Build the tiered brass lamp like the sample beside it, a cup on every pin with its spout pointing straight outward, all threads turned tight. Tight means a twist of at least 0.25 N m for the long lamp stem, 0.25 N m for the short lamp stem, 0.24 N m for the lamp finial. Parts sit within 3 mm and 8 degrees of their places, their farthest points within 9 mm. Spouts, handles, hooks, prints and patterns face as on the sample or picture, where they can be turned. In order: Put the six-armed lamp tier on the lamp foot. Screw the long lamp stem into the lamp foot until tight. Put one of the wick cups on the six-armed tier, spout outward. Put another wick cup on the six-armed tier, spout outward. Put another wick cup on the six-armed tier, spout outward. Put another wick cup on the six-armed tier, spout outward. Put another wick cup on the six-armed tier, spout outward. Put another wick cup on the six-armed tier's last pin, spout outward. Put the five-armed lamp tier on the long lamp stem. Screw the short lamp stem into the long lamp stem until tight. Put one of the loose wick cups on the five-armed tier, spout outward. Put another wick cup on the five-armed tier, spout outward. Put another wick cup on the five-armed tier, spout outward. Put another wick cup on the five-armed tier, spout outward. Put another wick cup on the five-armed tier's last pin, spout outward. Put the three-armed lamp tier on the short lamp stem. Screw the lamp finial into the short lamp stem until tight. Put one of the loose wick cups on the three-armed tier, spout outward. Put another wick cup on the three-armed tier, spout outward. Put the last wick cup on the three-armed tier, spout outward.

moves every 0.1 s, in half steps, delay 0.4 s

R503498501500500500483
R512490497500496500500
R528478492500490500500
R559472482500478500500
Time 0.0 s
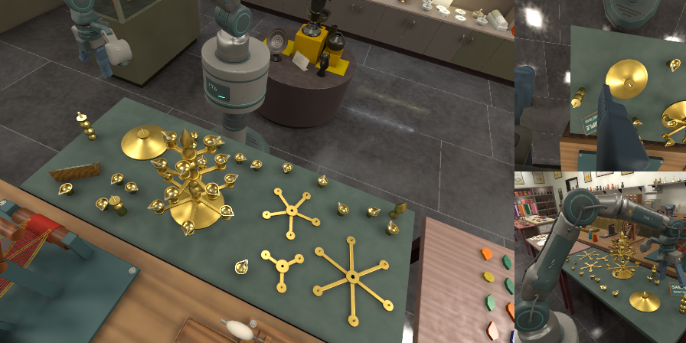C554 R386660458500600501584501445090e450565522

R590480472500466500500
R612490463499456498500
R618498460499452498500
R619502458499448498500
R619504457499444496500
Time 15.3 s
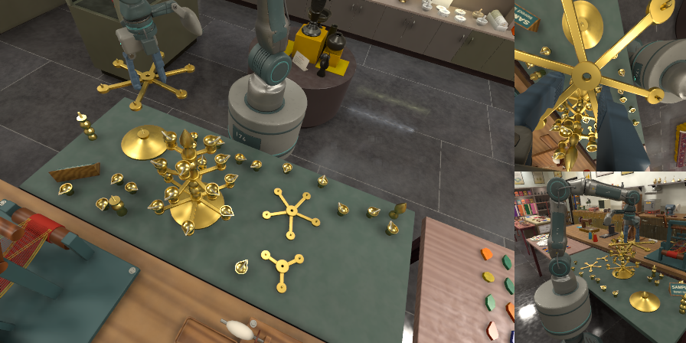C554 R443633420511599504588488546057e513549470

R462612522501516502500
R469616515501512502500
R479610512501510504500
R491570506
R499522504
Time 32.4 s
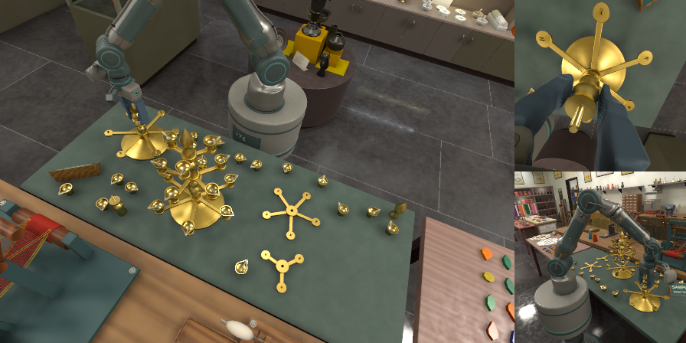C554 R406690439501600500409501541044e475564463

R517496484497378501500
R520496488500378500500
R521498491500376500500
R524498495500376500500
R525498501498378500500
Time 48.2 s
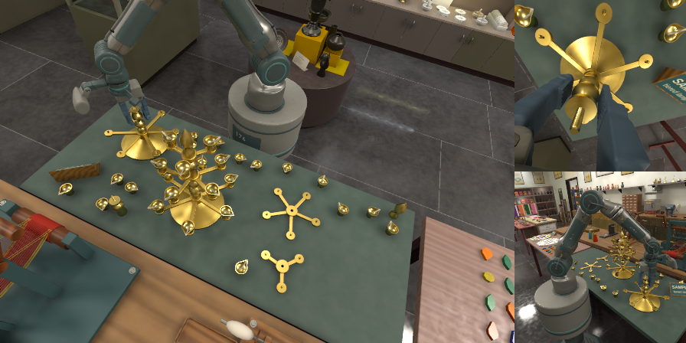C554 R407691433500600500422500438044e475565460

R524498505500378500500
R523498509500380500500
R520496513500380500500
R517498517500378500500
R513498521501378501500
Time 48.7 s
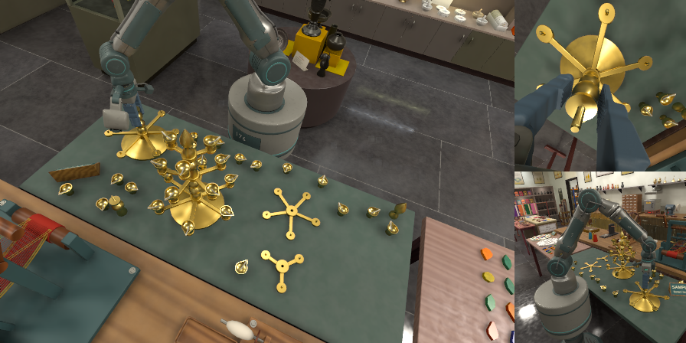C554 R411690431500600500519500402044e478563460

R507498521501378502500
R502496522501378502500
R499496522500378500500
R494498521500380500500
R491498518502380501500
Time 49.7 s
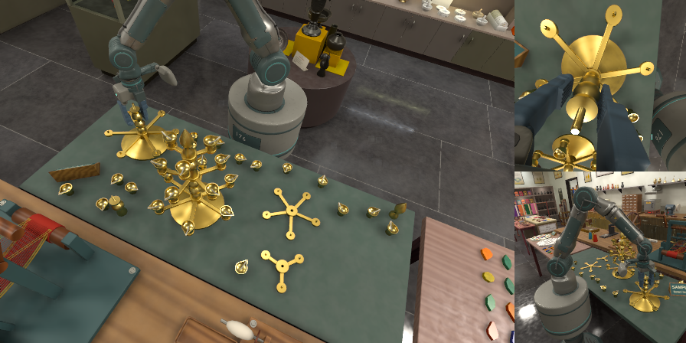C554 R414691440501600500569500573044e480561464

R500498498500484502460
R502496500500498500466
hold
hold
hold
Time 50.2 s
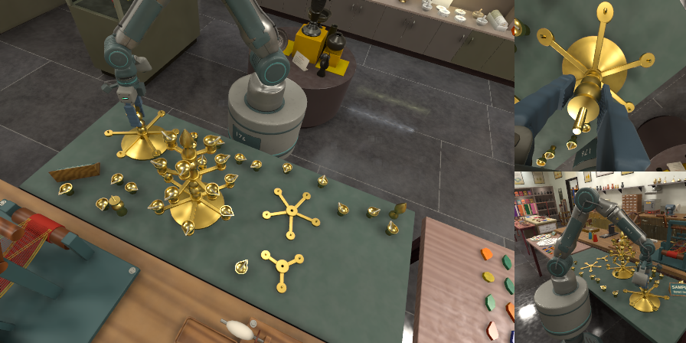C554 R411691441501600500495500600034e478562464

hold
R506496500500524500500
R510496499500550500500
R514496496500572500500
R515496494500586500500
R515496492500594500500
R513496490500596500500
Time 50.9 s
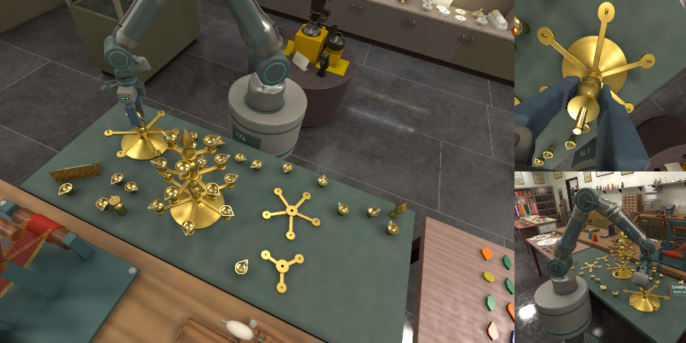C554 R411691441501600500500500600034e478562464

R512496489500594500500
R510496487499592499500
R508496489500580497500
R505496489499562497500
R505496493499534497500
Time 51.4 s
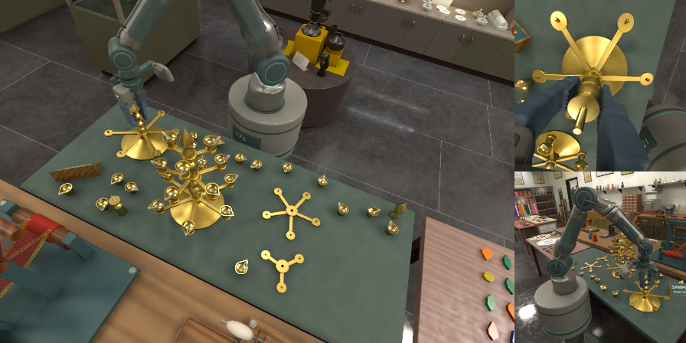C554 R414691439500600500569500572034e480561464

R505496497500512498500
hold
hold
R503496496500522498500
R503496492500548498500
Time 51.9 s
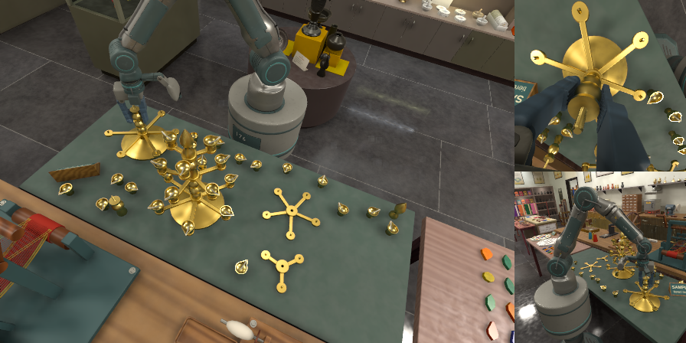C554 R415691437499600500598501518034e481561462

R501496488498572498500
R500496486498586498500
R496496486500592498500
R496496487499594496500
R492496488498594496500
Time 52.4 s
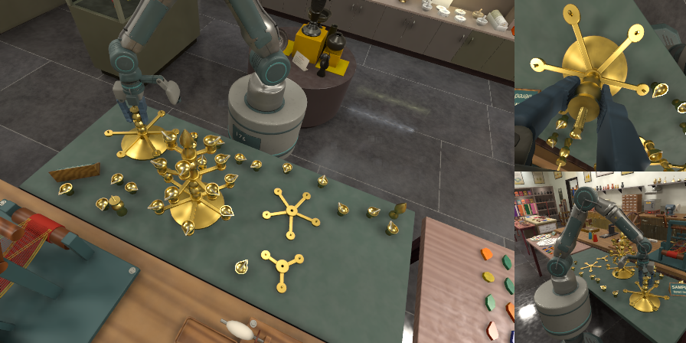C554 R415691436499600500600501500034e481561462

R492496489498592497500
R491496492497580497500
R495496494497562498500
R497496496496536498500
hold
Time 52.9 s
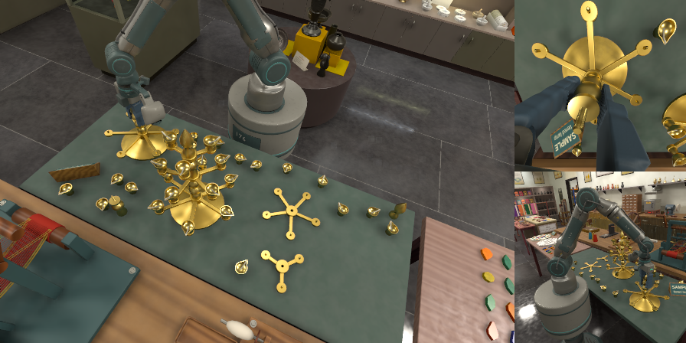C554 R414691433499600501569501427034e480562460

hold
hold
R499496498496522499500
R494496498496548499500
R490496498496572499500
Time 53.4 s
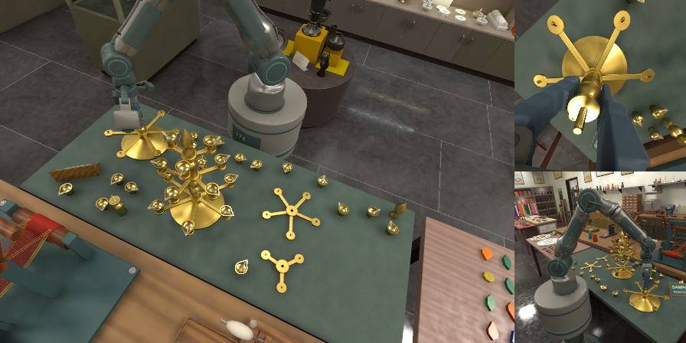C554 R412691432500600501529501404034e478563460

R488496500496586499500
R488496502496594500500
R489496506496594501500
R490496508496594499500
R492498509497592499500
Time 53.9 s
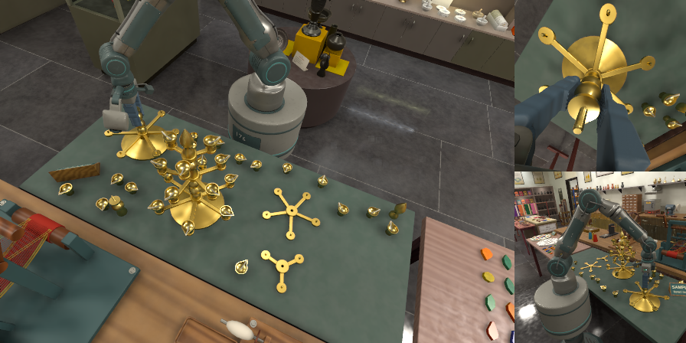C554 R410691432500600501499501400034e477564459

R494498508498580501500
R496496507499564502500
R498496503499536502500
hold
hold
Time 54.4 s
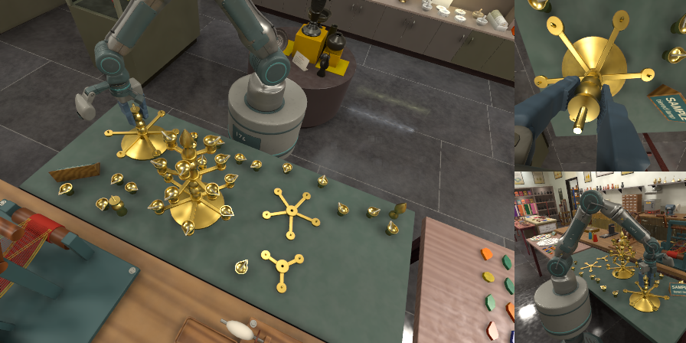C554 R407691434501600500425501434034e475565460

R499496502499522502500
R499498506499548502500
R500498511499572502500
R500498515499586502500
R504498515500594500500
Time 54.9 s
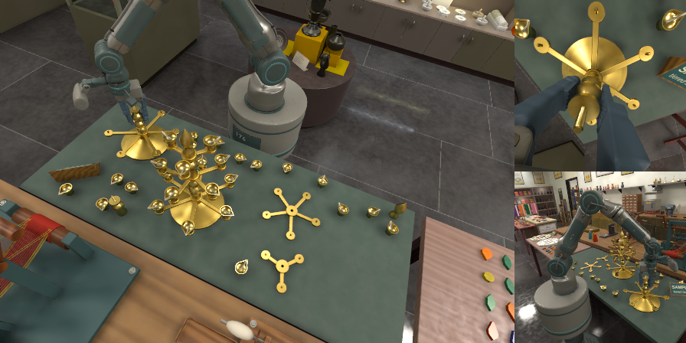C554 R406691435501600500409501459034e475565461

R507498516500596500500
R509498514500596500500
R510498513500592500500
R511498510500580500500
R511498506502566499500
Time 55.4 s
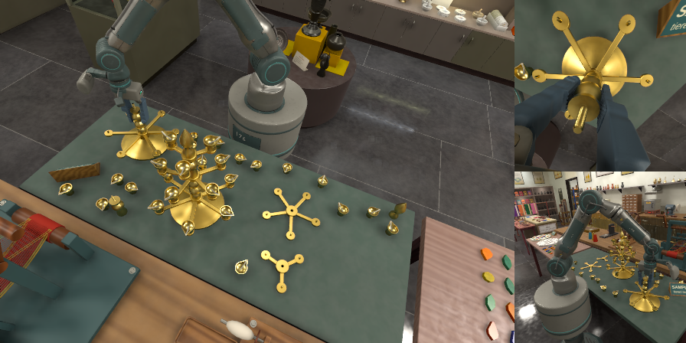C554 R406691438501600500402501522034e475565462

R509498505500542497500
R508498503500520500500
R506498502500508500500
hold
R506498502500504500510
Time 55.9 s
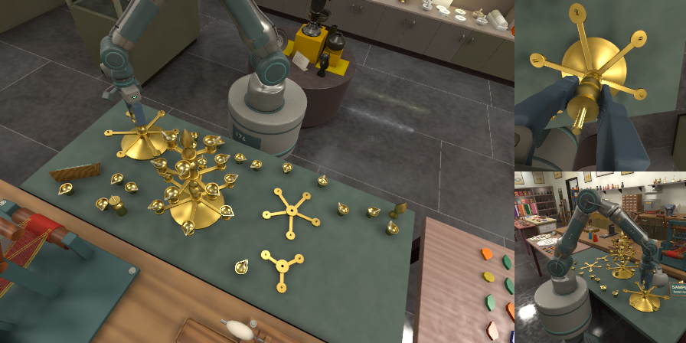C554 R408691440500600500441500581036e476563463

R503498502500504500509
hold
hold
R503496499500498500500
R498496499500476500500
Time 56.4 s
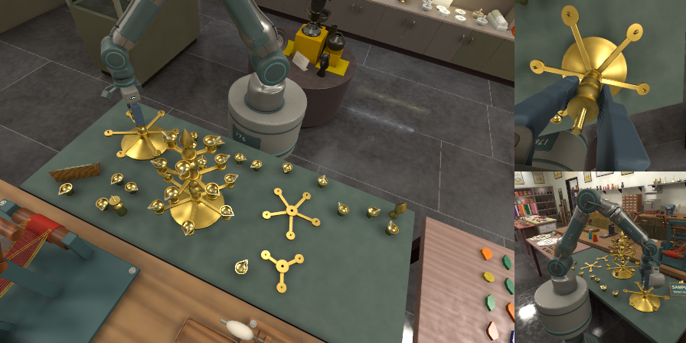C554 R408691440500600500447500585035e477563464

R492496497500450500500
R489498492500422500500
R489498488499404501500
R493498485500396503500
R497496483499398503500
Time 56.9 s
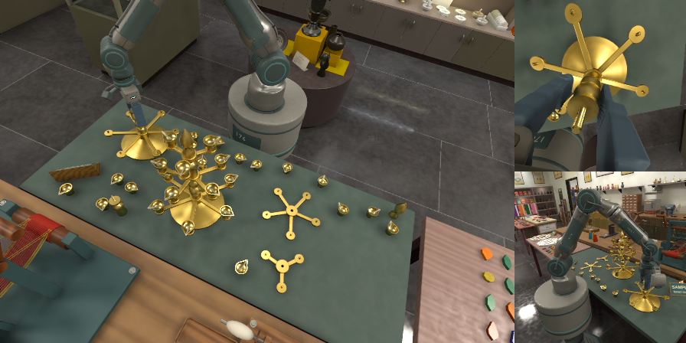C554 R408691440500600500439501579044e476563464

R503496484501412502500
R507496489500432500460
R506498496498460500460
R504498499498486500460
R500498502500498502465
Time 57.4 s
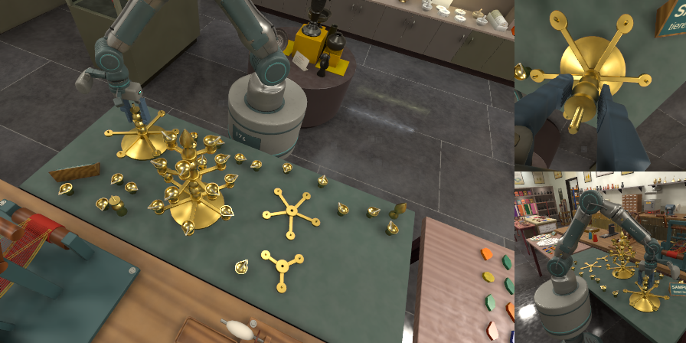C554 R405691437500600500400500505044e474565462

hold
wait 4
R499498504500520500500
R500498508500540500500
R502498511500564502500
R503496512500576500500
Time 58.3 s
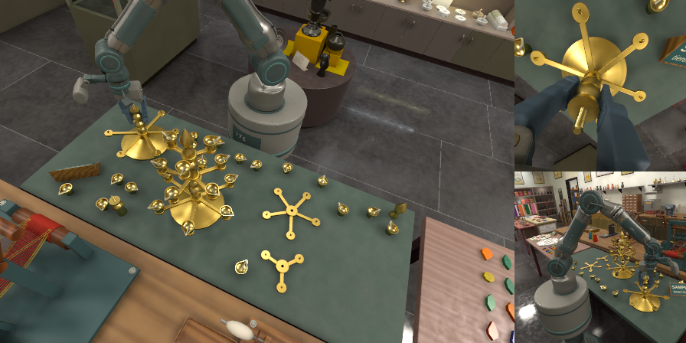C554 R406691436501600500402501481034e475565461

R504496512500570500500
R506496509500554500500
R503496505502534499500
hold
R503496501500510500500
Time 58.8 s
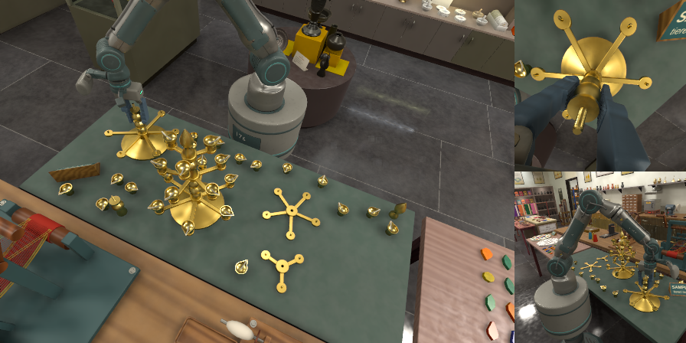C554 R406691437500600499401500516035e475565462

hold
hold
R502496499500502500511
R502496499500500500500
R500496500
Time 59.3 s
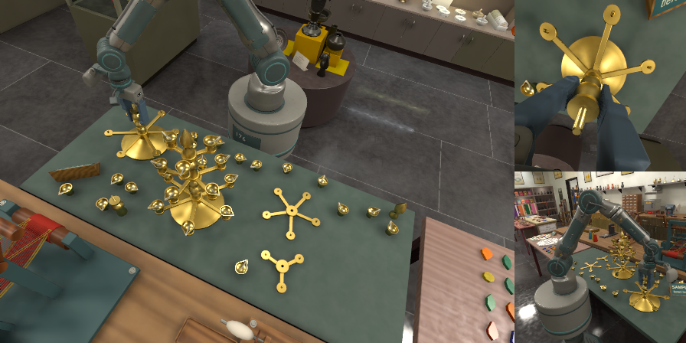C554 R406691438500600500408500538035e475564462

R499498503
hold
hold
hold
R504472500
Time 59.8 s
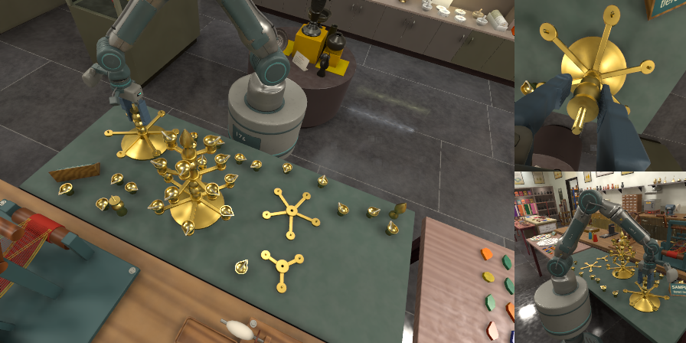C554 R406691438500600500408500538046e475564462

R504444500
R503412501
R504398500500498500504
R502406495500496500500
R504432483500490500500
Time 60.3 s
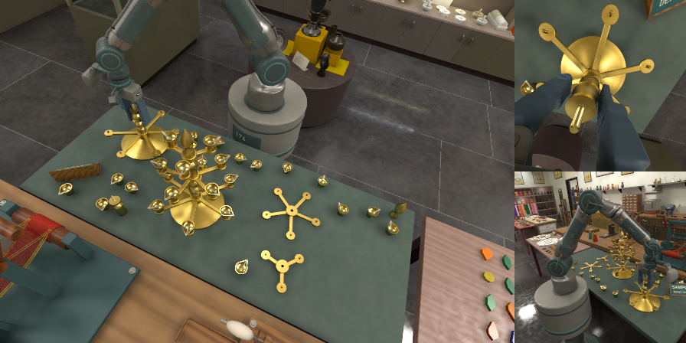C554 R406690438501600500408501539046e476564463

R506468455500476500500
R508496424500460500500
R510520398500444500500
R509532385500430500500
R510542380498422502500
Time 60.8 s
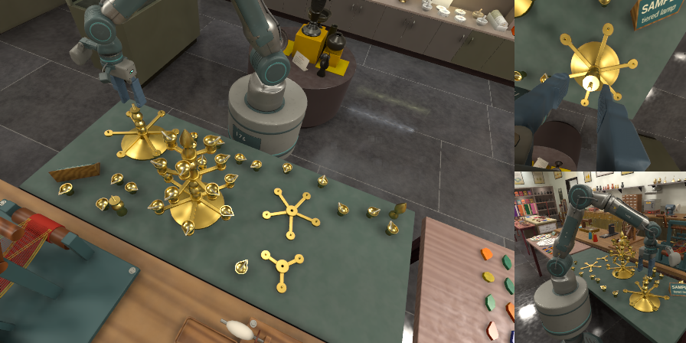C554 R406668437500600500407500536050e485558465

R511548382498420502500
R511556388498420502500
R510566392497420501500
R510576398496422503500
R507584405496428502500
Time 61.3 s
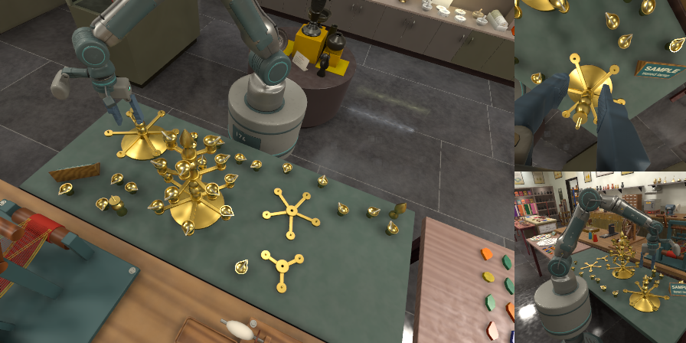C554 R407673412500600501401500484050e481563453

R508590418496438502500
R507592428496448501500
R505578451498462501500
R503558473498476501500
R502532490
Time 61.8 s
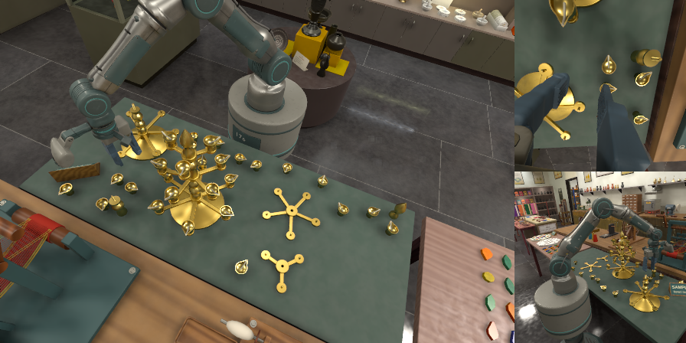C554 R409691384499600500435500424050e473577436

hold
R503498501498500501500
hold
hold
R502512504
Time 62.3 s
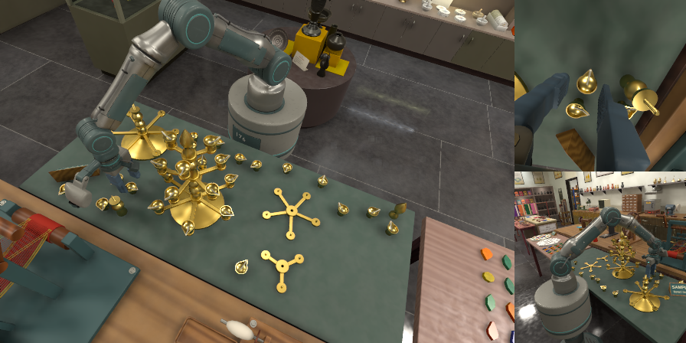C554 R410709373500600499461499408050e468589426

R502526506
R502540506501500502500
R501544502501500502494
R503536503
R504518505
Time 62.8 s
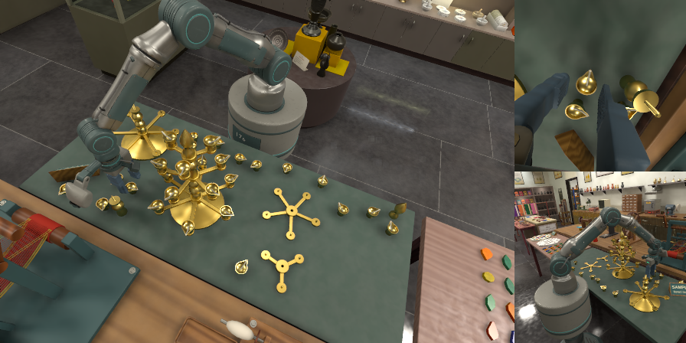C554 R410710373499600498461498408050e468589426

R504504505
hold
hold
R503498501500500500489
hold
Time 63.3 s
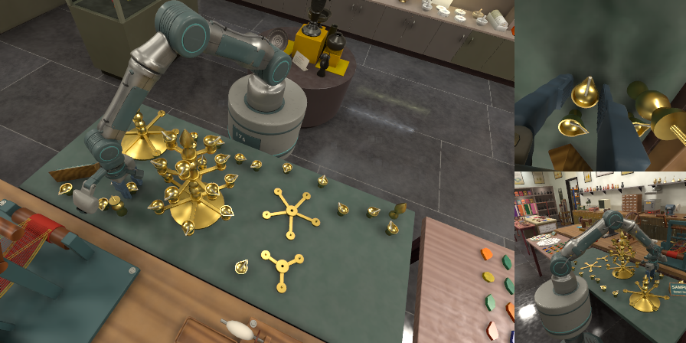C554 R410720374499600499461498408044e466593424

hold
hold
hold
hold
R503476501500502500500
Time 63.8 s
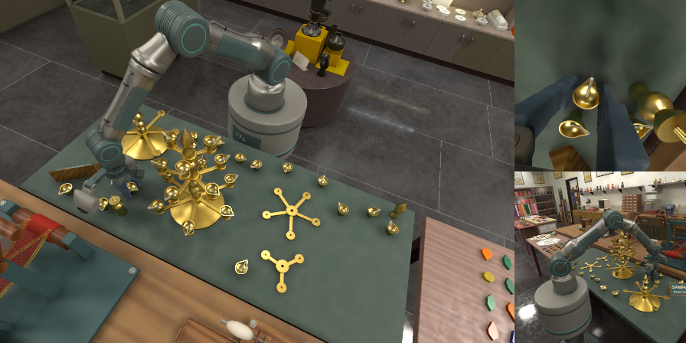C554 R410720374499600498461498408036e466593424

R505454507500506500500
R509428522498514501500
R517416543500522500500
R525416566500530500500
R534430584502536499500
R540450595502540499500
R544466599502542499500
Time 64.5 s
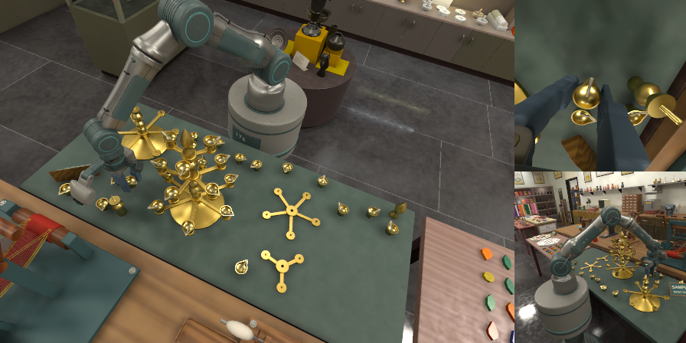C554 R411710377498600498455497411036e468588427

R543482592502536499500
R536492577501528499500
R524510551503518500500
R516522528503512500500
R507518511
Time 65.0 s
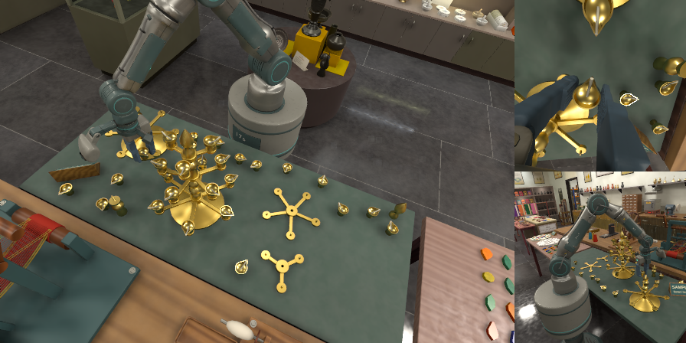C554 R421696399498600498428497431036e478569442

R505506504
hold
hold
R502500501500502500500
R500506503
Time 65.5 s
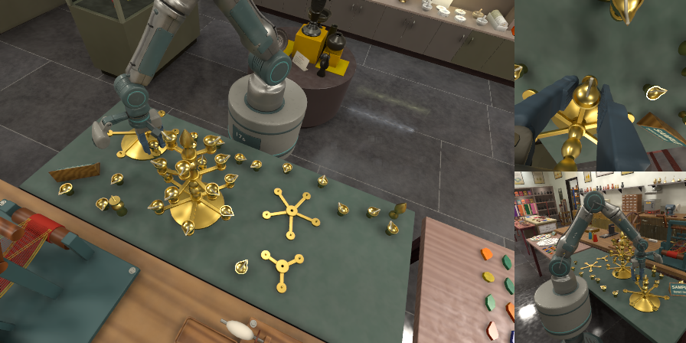C554 R425700409498600499420498441036e481566447

R500510503
R502508501
R503510500
R503512500
R503512500
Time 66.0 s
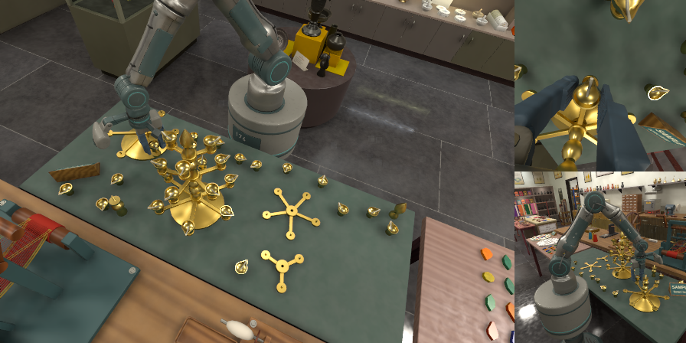C554 R425701409498600500419498441036e480566447

R502510501
hold
R502500501
hold
hold
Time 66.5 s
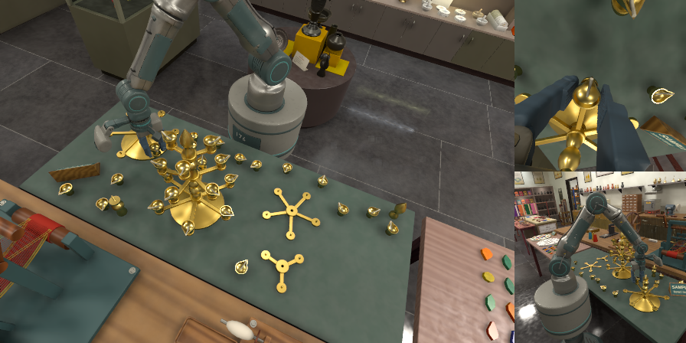C554 R425704409498600500419498441036e478568446

R502500501499500502511
hold
R500498500
R498498499
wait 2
R503496500
hold
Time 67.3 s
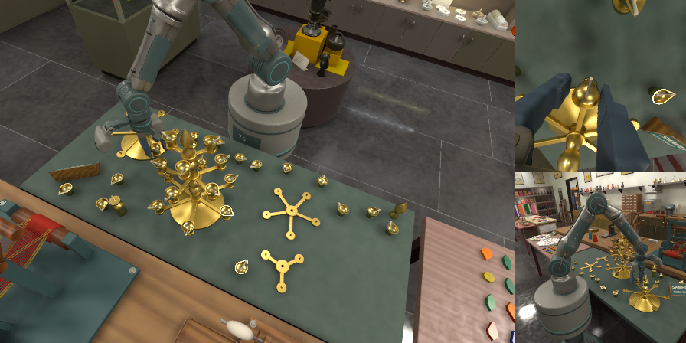C554 R425705409498600499419498441047e478568445

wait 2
R502474501
R504446501500500500503
R514414498
R527400493500496500500
R548392485500494500500
